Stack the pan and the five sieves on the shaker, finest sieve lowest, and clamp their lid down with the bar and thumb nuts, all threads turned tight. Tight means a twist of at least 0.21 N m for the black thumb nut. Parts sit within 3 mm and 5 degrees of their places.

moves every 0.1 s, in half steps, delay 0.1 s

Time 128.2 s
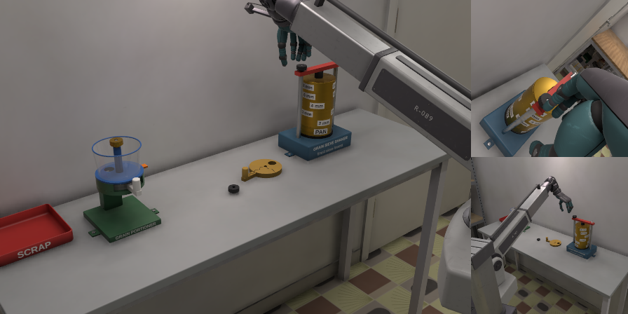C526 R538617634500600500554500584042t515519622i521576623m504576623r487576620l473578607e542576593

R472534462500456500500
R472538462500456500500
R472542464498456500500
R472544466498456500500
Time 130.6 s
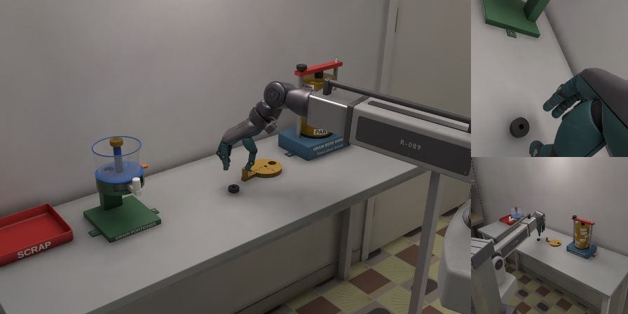C526 R501677587500600501401500512042t515519622i521576623m504576623r487576620l473578607e548628571

R494528494498490500500
hold
hold
hold
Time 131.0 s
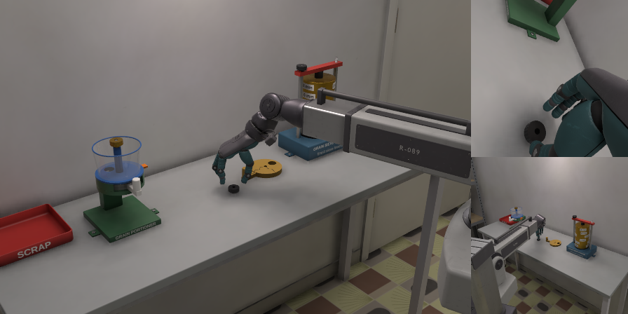C526 R499684584500600500400500502042t515519622i521576623m504576623r487576620l473578607e546633572

R502516500t500502500i500497500m500499500r500498500l500498500
R502530500t501507499i500494499m500497499
R500532502t500502500i500498500m500499500l500499500
R500526502m500499500l500499500
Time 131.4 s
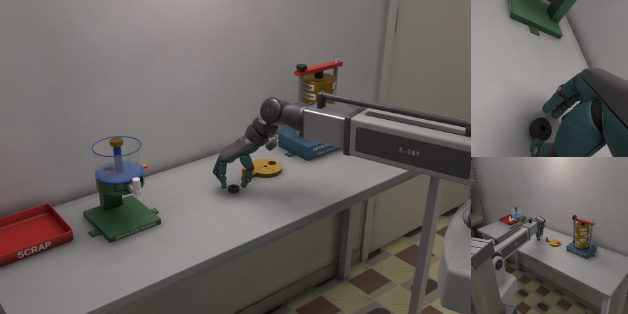C526 R499688584500600500400500502036t515523622i521572623m504574623r487575620l473576607e546636572

R500514500i500502500l500501500
R500504500
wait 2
Rt501507500i500495500m500494500r500497500l500499500
Rt501511500m499494501
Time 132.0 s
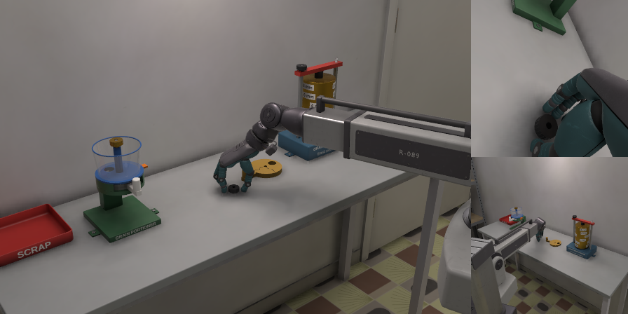C526 R499691584500600500400500502038t515521622i521574623m504574623r487574620l472577607e546639572

Ri500494500m499494501
Ri500494500m500493500l500498500
Rt500504500i500495500m500492499
Rt500506499i500495499m501491498l501498500
